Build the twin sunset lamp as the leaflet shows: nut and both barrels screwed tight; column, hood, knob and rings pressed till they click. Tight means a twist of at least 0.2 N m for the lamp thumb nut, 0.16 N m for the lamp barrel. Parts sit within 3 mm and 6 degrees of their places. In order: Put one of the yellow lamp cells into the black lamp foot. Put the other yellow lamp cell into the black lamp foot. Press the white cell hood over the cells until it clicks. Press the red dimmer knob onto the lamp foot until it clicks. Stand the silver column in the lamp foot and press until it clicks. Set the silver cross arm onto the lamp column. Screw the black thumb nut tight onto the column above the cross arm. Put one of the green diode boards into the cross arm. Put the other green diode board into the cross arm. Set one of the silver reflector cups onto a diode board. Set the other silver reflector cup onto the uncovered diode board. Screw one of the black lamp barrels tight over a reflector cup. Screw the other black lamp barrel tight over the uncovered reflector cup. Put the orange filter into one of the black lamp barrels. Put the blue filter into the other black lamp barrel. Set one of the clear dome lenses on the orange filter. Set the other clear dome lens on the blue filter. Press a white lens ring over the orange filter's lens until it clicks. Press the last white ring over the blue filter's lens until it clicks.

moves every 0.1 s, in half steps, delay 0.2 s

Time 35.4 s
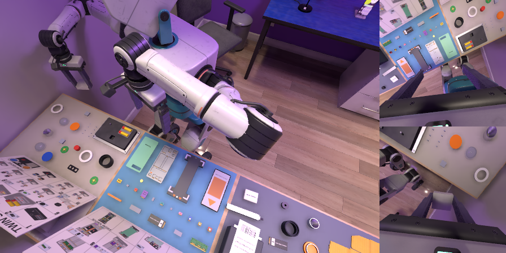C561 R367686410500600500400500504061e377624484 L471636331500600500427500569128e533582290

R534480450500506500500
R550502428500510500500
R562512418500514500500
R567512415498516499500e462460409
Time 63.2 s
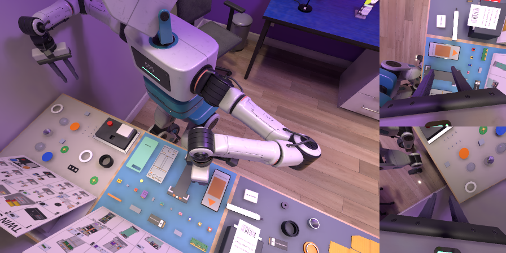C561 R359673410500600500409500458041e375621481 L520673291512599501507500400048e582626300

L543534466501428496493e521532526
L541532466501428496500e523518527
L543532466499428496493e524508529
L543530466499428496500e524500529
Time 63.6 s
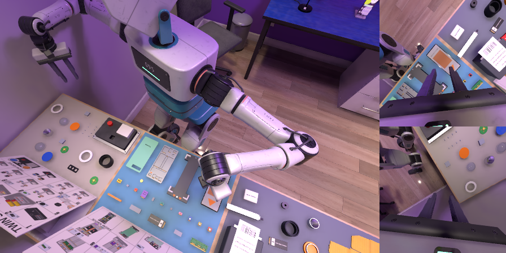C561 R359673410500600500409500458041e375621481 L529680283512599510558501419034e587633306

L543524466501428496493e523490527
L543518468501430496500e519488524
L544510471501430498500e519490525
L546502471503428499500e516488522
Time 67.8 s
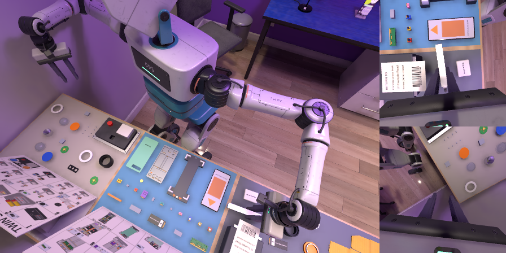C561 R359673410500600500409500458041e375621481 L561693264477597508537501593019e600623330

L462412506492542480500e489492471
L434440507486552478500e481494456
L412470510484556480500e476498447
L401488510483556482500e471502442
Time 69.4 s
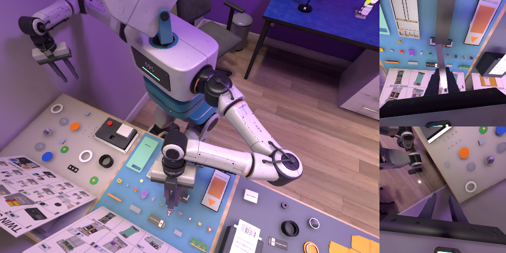C561 R358673409500600500409500458041e375621481 L479675271486589456595499469019e562627285

L383494519478550514500e453512482
L384494524480552514500e460514486
L385494528482552517500e465512490
L386496537483552519500
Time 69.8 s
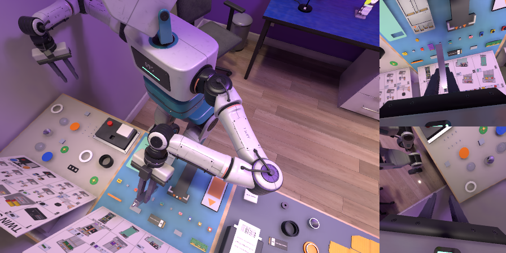C561 R359673409500600500409500458041e375620481 L456674275464580452580499439019e550630280

L389492546484552522500
L395492555486552523500
L400494563490554524500
L407494574492554525500e487522500
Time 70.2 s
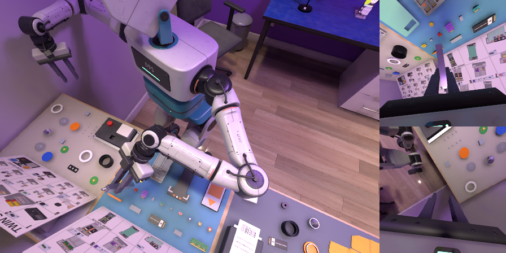C561 R359673410500600500409500458041e375621481 L429673286433565465546499411019e543634279

L416492585493554527500e487518500
L433492597495556528500
L450494610499558527500
L471492615503556528500
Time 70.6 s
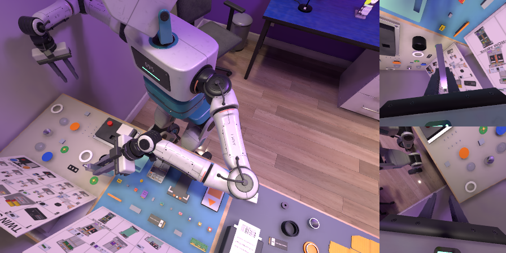C561 R358673409500600500409500458041e375621481 L413672303414551490511499401019e539639279

L489492619504554527500
R500500500 L503494620505548523500e492504499
L509498615507538517500
L509512596506528513500
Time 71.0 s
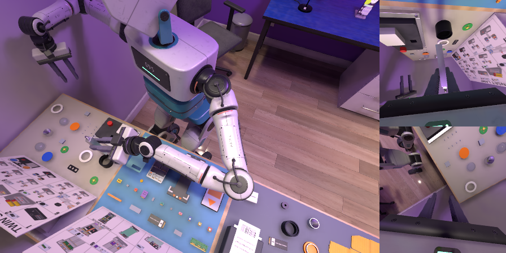C561 R359673409500600500409500458041e375621481 L409670329409533527472499404019e538643279

L508528575504518508500e488558517
L505536542503510503500e498556518
L502532513e503540516
L500520500e504518508
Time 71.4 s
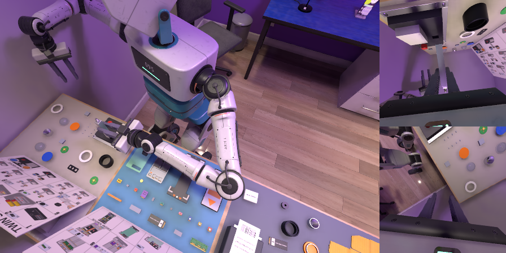C561 R359673409500600500409500458041e375621481 L410676346413526541457500410019e535653282

Le501506503
hold
hold
hold
L500508500
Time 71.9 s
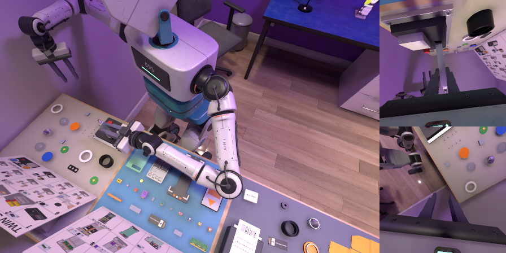C561 R359673409500600500409500458041e375621481 L410678346413526541457500410019e535655283

L500516500
L500518500
L500514500
L500508500
L500504500
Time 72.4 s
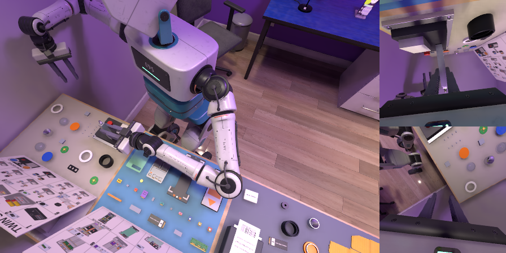C561 R358673409500600500409500458041e375621481 L410681346413526541457500410019e536657284

hold
hold
L500506500
L500512500
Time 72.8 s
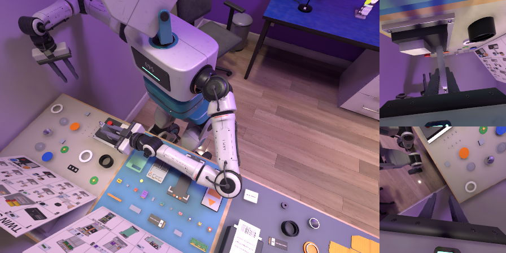C561 R358673409500600500409500458041e375621481 L410682346413526541457500410019e536658284

L500516500
L500516500
L500518500
L501520498e506516508
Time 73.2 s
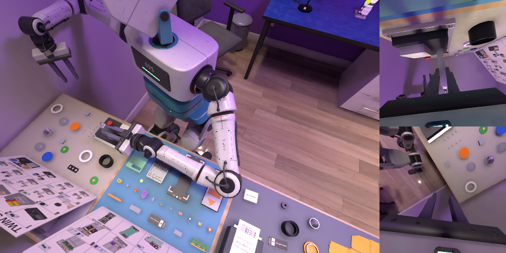C561 R359673409500600500409500458041e375621481 L410684346413526541457500410019e536659285

L501528498e503516510
L498534499
hold
L501532498
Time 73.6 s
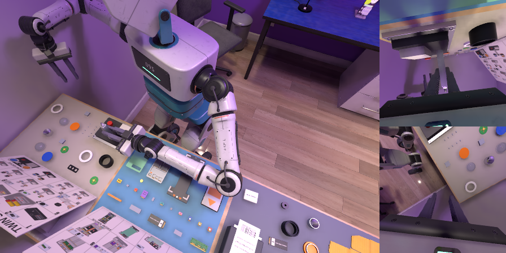C561 R359673409500600500409500458041e375621481 L410684346412523542457500410019e537661286

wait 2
L501522498
L501512498
L501508498
L500504500498500493510
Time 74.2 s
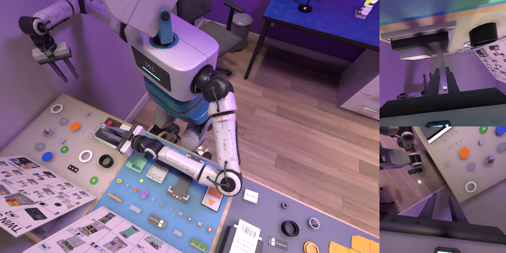C561 R359673410500600500409500458041e375621481 L410684346412523542457500410019e537661286

L500502500498500495509
hold
hold
hold
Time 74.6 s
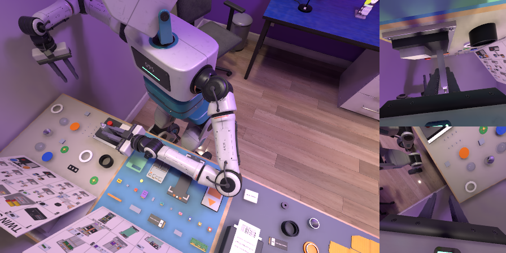C561 R358673409500600500409500458041e375621481 L410685346413526541457500410029e536661286

hold
hold
hold
R515500486 L518490489
R531500472 L536476481499500497505
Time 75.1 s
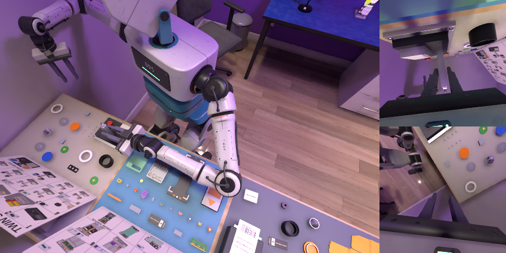C561 R358673409500600500409500458041e375621481 L410685346413526541457500410028e536660285

R533500471 L532460479489500477500e509434474
R526500479 L521448488480500455509e462412464
R513502487 L514446496471500442500e416394463
R504500495 L508448494469500436500e379380475
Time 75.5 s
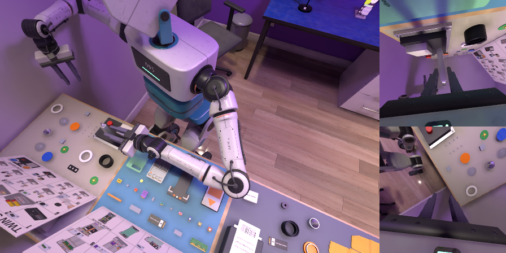C561 R365673404500600500409500458041e373619478 L416677342419543538458500409037e537647280

L497450490468500434500
L489452490468502434500
L492446497468502434500
L501440504467500436500
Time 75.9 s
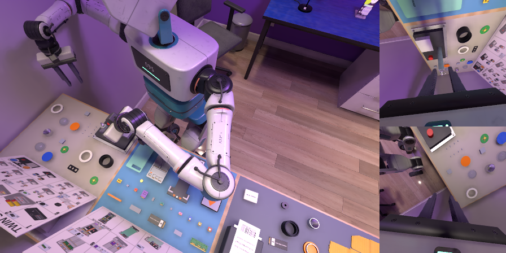C561 R365673404500600500409500458041e373618477 L417667341445579526458500409037e509621279

L506440508470500441500
L508444509473500449500
L506454506482500466500
L504466506491500484500
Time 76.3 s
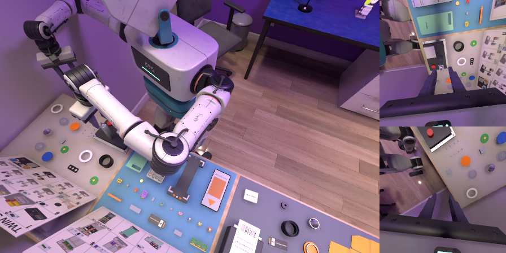C561 R365673404500600500409500458041e373618477 L417653342492600504457500410037e482600296

L501482503
L499496502499500497500
hold
hold
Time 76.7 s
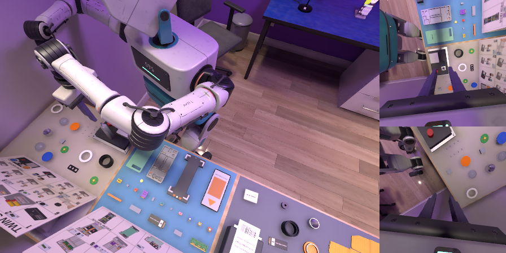C561 R365673404500600500409500458041e373618477 L418648343500600500457500410037e478597301

hold
B500500494
B500500483
B500500470
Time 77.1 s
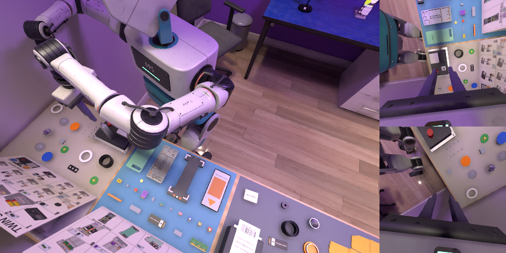C561 R365673404500600500409500459041e373618478 L417648343501600500456500410037e477597301

R499500502 B500500459
L499500502 B500500448
R500500502 B500500440
B500500433
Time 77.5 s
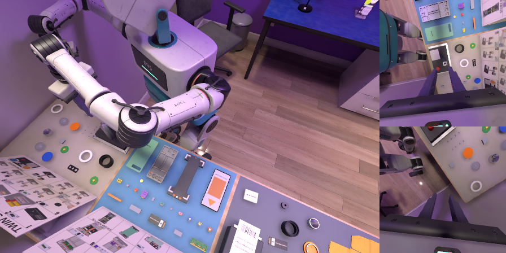C561 R366673419500600500405500470041e383618492 L410648352500600500446500416037e465597303

R502500502 B500500428
B500500425
B500500424
B500500425
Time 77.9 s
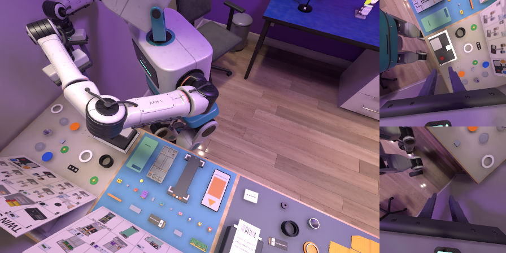C561 R371673443500600500401500488041e405619513 L402648368501600500431500427037e444597312

B500500428
B500500433
B500500440
B500500449
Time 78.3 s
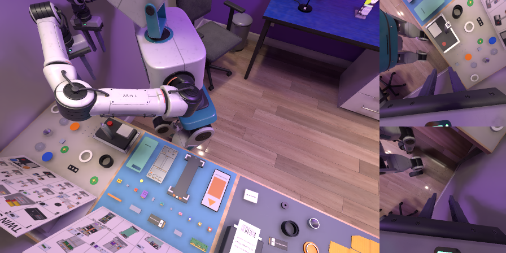C561 R383673469500600500401500511041e431619530 L396648389500600499417500445037e424597324

B500500459
R499500498 B500500470
B500500483
R497500497 L499500498 B498500494
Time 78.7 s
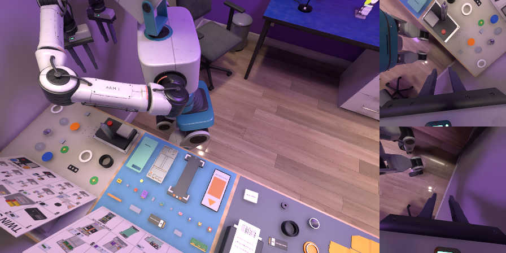C561 R394673485499600500404500526041e448619536 L395648404500600499409500458037e414597334

B490500500
R500500500 B476500500
B461500499
L504498500501500502500 B450500499
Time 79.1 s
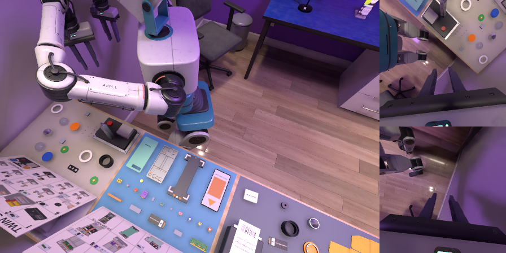C561 R399674486500600500404500527041e453618537 L399649405501600499409500459037e418597335

B444500499
B443500499
B446500499
L500500500 B453500499
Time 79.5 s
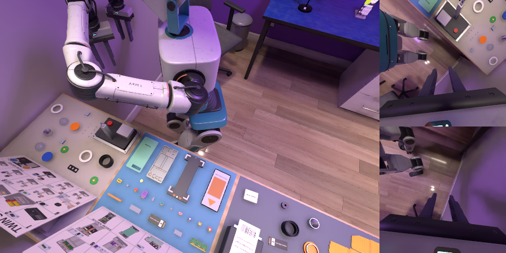C561 R423673489500600500404500528041e477618540 L423648408500600500409500459037e441597337

B464500499
B479500500
B493500502
L496502500 B500500510
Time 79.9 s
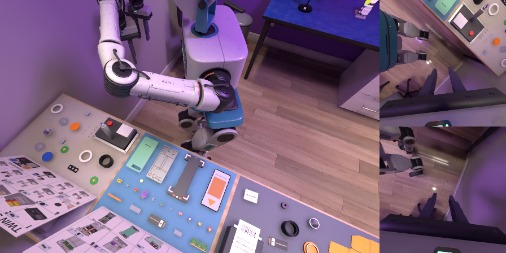C561 R440673491499600500404499528041e494618542 L440648410499600500409499460037e458597339

B502500524
B501500539
R499500498 L501500497 B500500552
R499500496 B499500562
